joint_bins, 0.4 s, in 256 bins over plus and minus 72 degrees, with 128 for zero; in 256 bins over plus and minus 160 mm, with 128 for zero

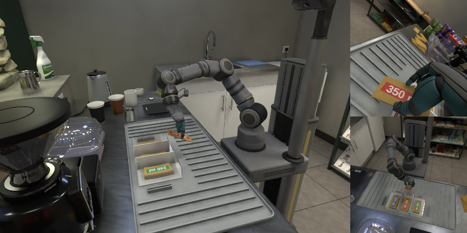R joints -127 -37 -102 87 0 75 -70, 447 109 109, -7 -1 -100, -1 100 -1, 25, tips 12 13 105, 12 65 105, 6 37 56. Torso joints 425. Base. Camera 632 835 509, -20 -89 -40, -97 24 -3

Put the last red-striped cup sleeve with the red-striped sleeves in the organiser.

90 104 111 75 112 148 130 32 128 131 127 129 124 127 128 128 127 128 128 128 128
